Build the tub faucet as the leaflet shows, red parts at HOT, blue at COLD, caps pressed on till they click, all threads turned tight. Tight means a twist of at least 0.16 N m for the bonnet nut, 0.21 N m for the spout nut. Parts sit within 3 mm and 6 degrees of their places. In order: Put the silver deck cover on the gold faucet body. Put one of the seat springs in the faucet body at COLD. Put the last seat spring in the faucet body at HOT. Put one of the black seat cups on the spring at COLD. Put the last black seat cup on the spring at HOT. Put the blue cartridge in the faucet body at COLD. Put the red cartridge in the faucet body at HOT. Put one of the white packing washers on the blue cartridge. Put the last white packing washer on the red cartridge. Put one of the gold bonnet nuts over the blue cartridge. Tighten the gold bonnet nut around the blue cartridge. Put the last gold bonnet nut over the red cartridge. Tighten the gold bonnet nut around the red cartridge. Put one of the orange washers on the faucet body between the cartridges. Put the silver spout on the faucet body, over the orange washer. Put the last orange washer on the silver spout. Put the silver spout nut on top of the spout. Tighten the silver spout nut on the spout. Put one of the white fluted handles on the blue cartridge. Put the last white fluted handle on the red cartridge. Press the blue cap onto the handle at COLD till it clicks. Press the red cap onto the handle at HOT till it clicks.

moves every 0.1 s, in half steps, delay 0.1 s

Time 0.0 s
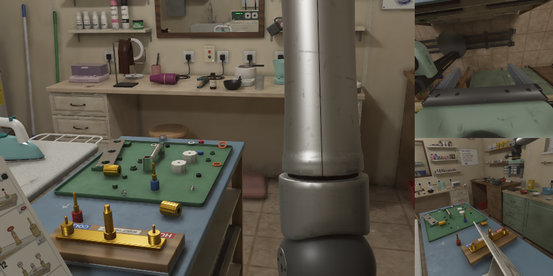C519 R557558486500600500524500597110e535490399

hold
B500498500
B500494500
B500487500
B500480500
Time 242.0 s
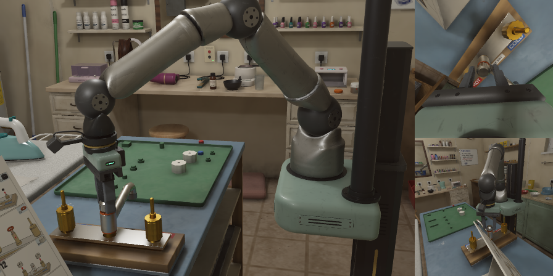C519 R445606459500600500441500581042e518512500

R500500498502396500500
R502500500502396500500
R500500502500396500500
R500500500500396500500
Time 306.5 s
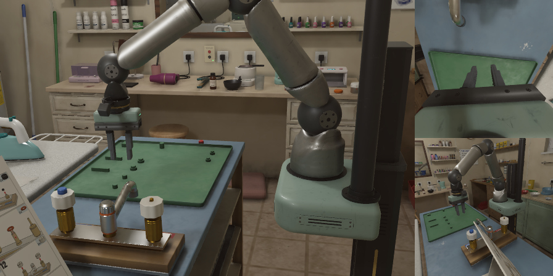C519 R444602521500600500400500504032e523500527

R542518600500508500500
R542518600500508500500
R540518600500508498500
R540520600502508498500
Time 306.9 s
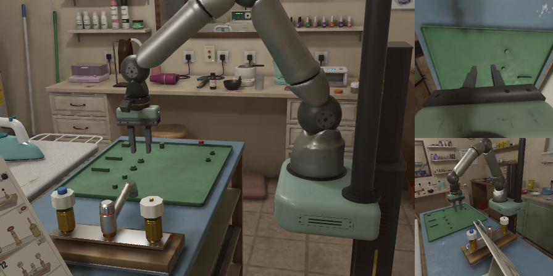C519 R453606543499600500401499511032e528497535

R540518602502510500500
R544518602500510500500
R542518600500508500500e504500530
R540520600500508500500
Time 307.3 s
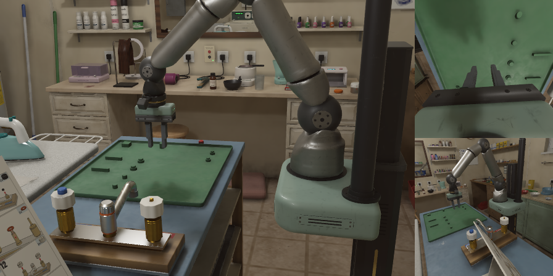C519 R462610566500600500402500518032e530496543

R542520600500510500500
R542518602502510500500
R542518600502508500500
R540520600500508500500
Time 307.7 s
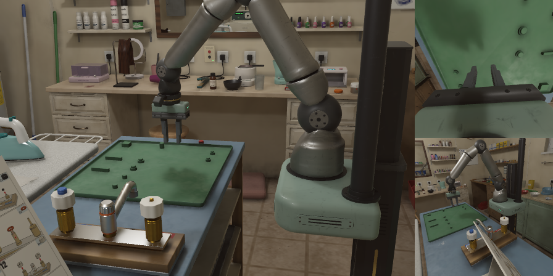C519 R471615588500600500403500525032e530497551

R542520602500510500500
R542518600500510500500
R542518600500508500500e491520547
R542520600502506500500
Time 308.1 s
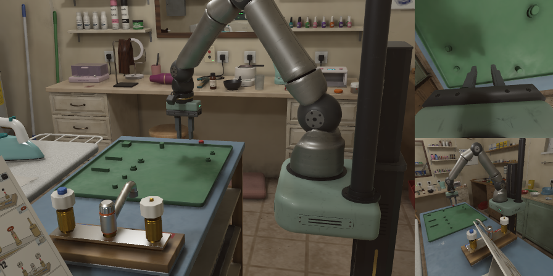C519 R480619610500600500405500532032e529500562

R537518592502504500500
R534514585500504500500
R526512563
R519510542
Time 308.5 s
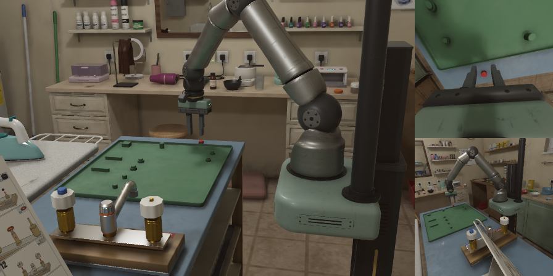C519 R488623630500600500406500535032e528506574

R511504527
R506502517
hold
hold
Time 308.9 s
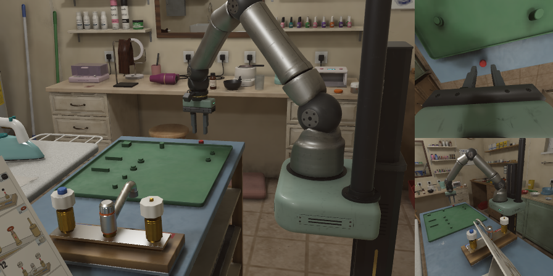C519 R491624638500600500406500535032e528508578

R500500500
hold
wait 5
R502516498
R504530498
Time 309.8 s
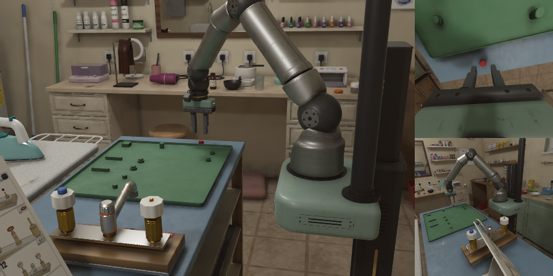C519 R491624638500600500406500535032e528508578

R504534498
R502530500
R500522500
R500514500
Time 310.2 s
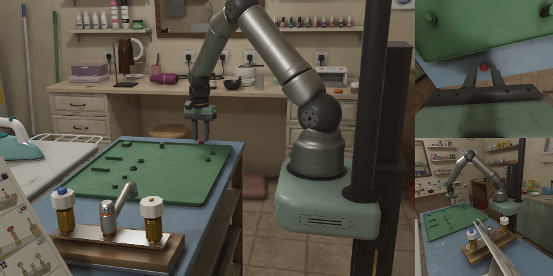C519 R492631637500600500406500535032e526511580

R500508500
R500506500
hold
hold
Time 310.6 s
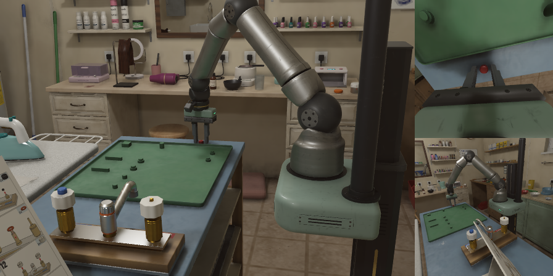C519 R492633637500600500406500535032e526512581

R500500500500500500479
hold
hold
hold
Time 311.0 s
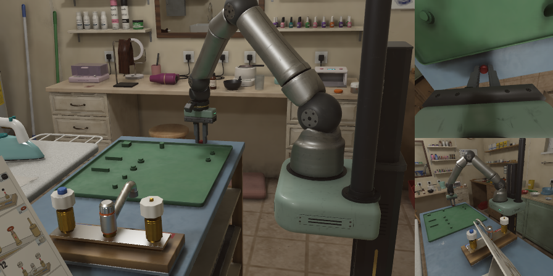C519 R492633637500600500406500535019e526512581

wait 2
R500484500
R500468496
R497464476
R495470454
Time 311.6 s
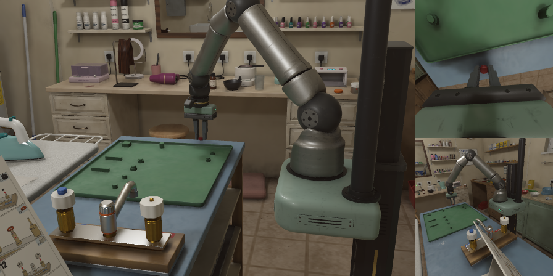C519 R492629636500600500407500535019e527510580

R492472428e508466445
R489472409
R486476397
R488478395
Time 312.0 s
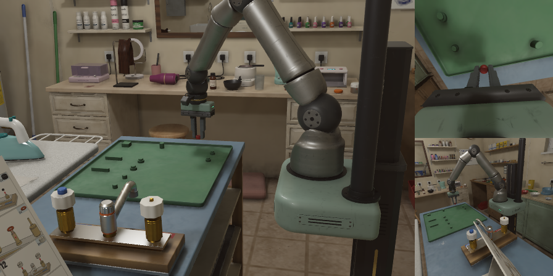C519 R490623619500600500406500535019e529503569

R487478393
R487478393
R487480393
R485480393
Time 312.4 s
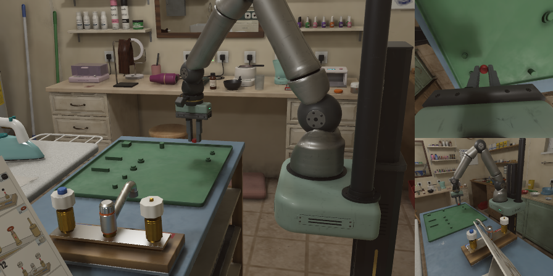C519 R487618596500600500406500535019e535495556

R486478395
R488478395
R488480395
R487480393
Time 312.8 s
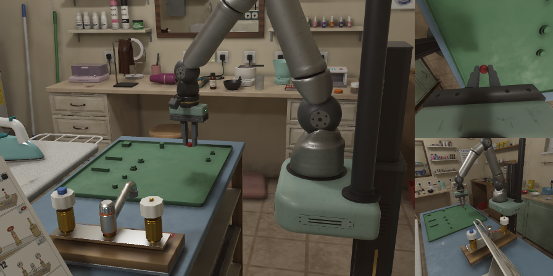C519 R484613572500600500406500535019e541491545

R487480393
R487478393500502500500
R486478395
R488480395
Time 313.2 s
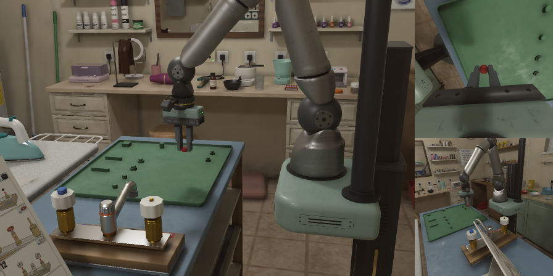C519 R482608549500600501407500536019e547489538

R485480393
R485478393
R488478395
R488478395
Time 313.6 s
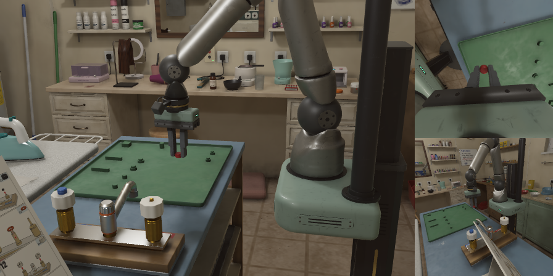C519 R479604525500600501407500536019e549488533

R488480395e492506469
R485480393
R485480393
R488480395
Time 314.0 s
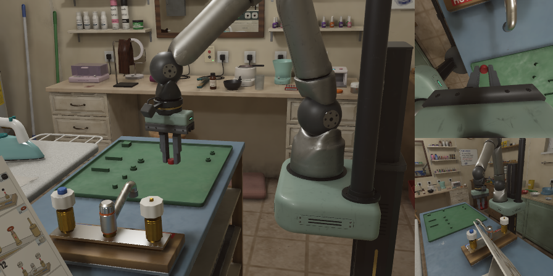C519 R476599502500600500407500536019e547489526

R488480395
R487480393
R485478393
R488478395
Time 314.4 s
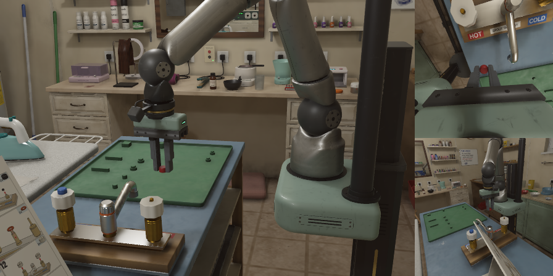C519 R473594475500600500407500536019e541493517

R489482403
R490484415
R491488437
R495492454
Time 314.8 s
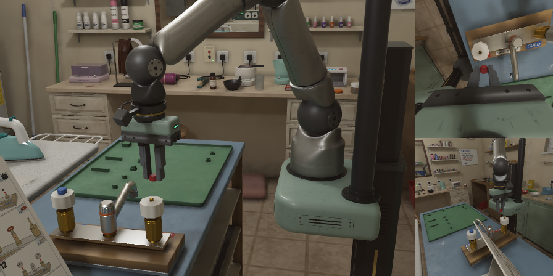C519 R471590458500600500407500536019e537496510

R496494470
R498496482
hold
hold
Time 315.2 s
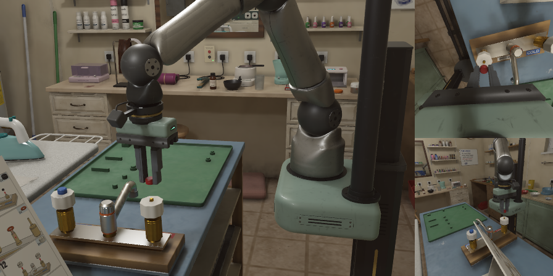C519 R470589452500600500407500536019e535498507

hold
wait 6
R500512500
R500526500
R500534500
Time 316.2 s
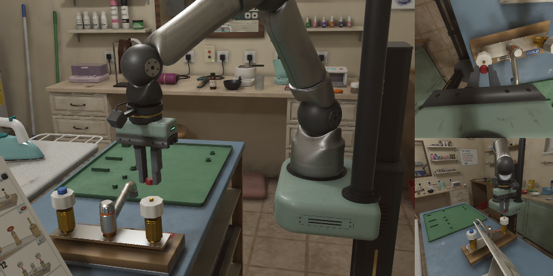C519 R470590453500600500407500536019e535498507

R500532500
R500524500
R498516500
R500512500
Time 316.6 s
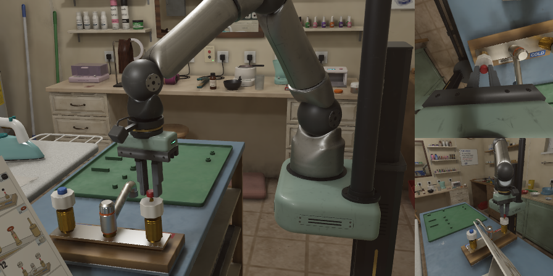C519 R470597452500600500407500536019e533500506

R500510500e503502492
R500510500
R500512500
R500516500
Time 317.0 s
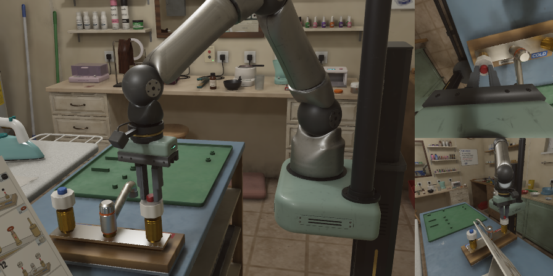C519 R470599452500600500407500536019e533500504

R500520500
R500522500
R500516502
R500508502
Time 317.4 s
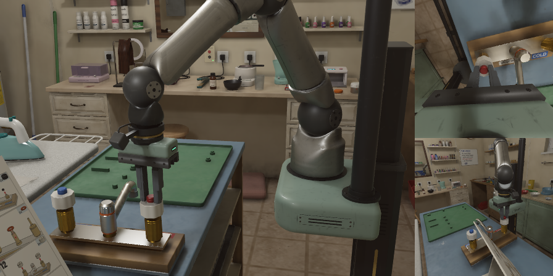C519 R470600452500600500407500536020e532501504

R500500500
R500492500
R500486500
hold
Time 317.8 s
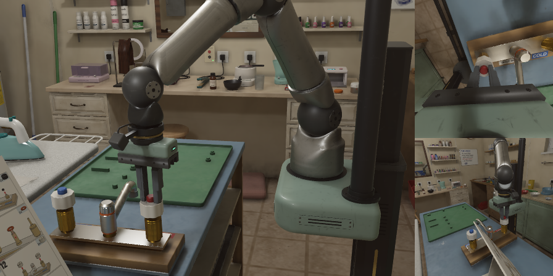C519 R470600453500600500407500536019e532501504

hold
hold
R500492500
R500498500500500500510
hold
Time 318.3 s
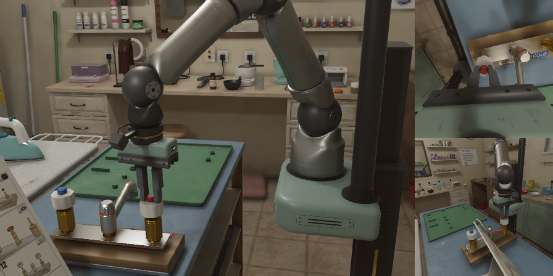C519 R470600453500600500407500536019e532501504

hold
hold
R502500500
R502486500
R500468500500500500540
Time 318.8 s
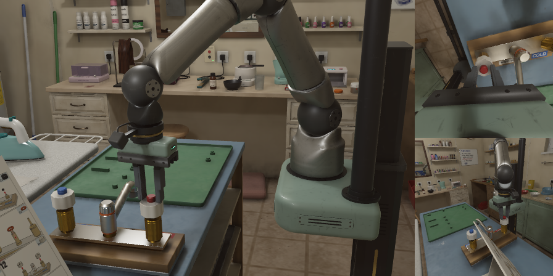C519 R470599452500600500407500536029e532500504

R500450502500500500540
R502438504500500500540
R509440507500500500540
R513448511500500500540
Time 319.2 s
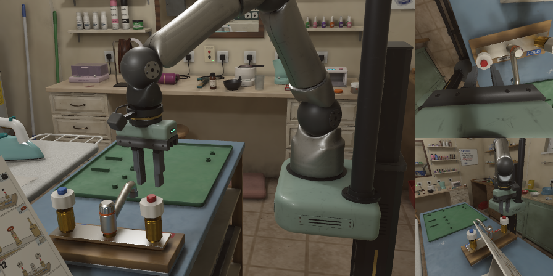C519 R470589453500600500407500536029e535498507

R518454514500500500540
R524458519500500500540
R531466525500500500540
R538472528500500500540
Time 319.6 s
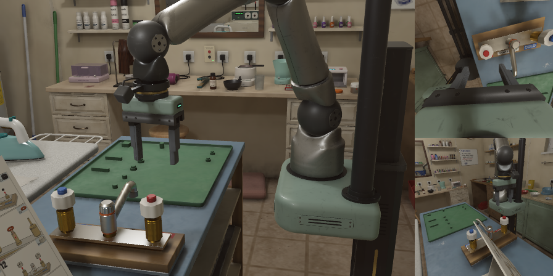C519 R474578456500600500407500536069e541494511

R547476537
R554480544
R558482546
R555484544
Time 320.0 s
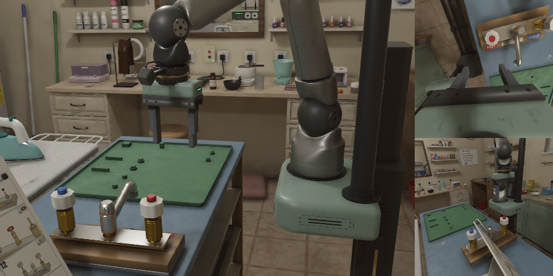C519 R484573464499600500407500536074e552489519

R544486535
R529490525
R518496514
R513498509
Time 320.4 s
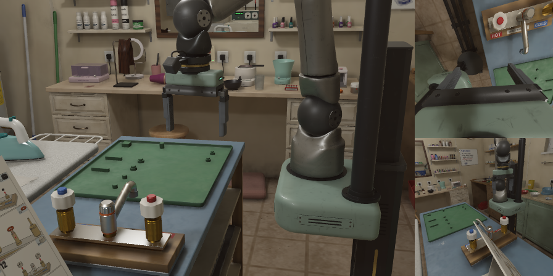C519 R494570472499600500407500536109e562486526

R506498503
hold
hold
hold
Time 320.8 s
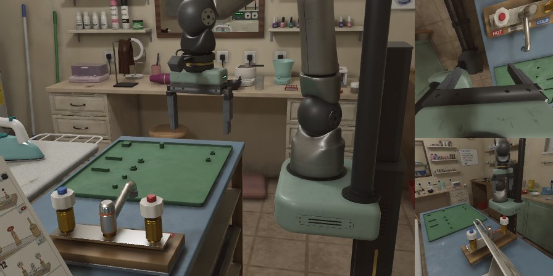C519 R496569473500600500407500536109e563486527

hold
hold
hold
hold
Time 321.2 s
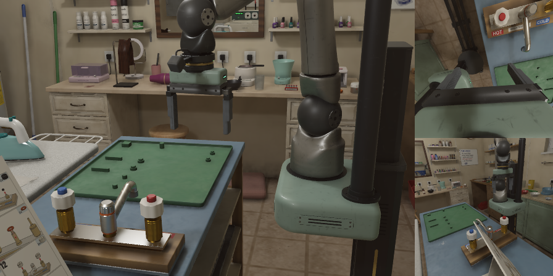C519 R495569473500600500407500536109e563486527

hold
hold
hold
hold
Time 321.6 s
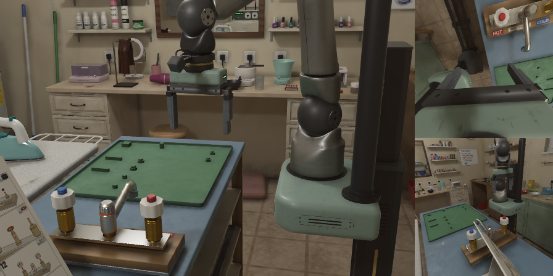C519 R495569473500600500407500536109e563486527

done
